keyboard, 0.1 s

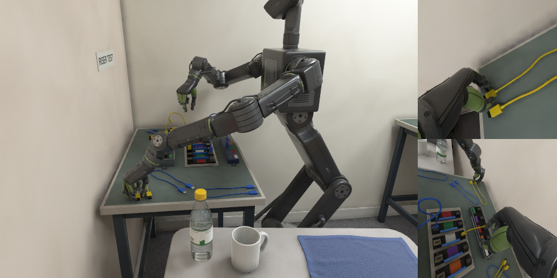R -97 332 1301, 1 100 0, -63 0 -78, 16, tips 15 25 125, 15 69 126, 6 44 74, -10 40 66, -21 39 60. L -259 538 869, 0 100 1, 96 0 29, 12, tips 15 -33 124, 24 -60 126, 6 -60 125, -10 -40 61, -21 -39 55. Base. Camera 553, 0 35 94, 100 1 0

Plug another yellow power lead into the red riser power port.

R> s1 L> r1 x12 ring 0 0 -1
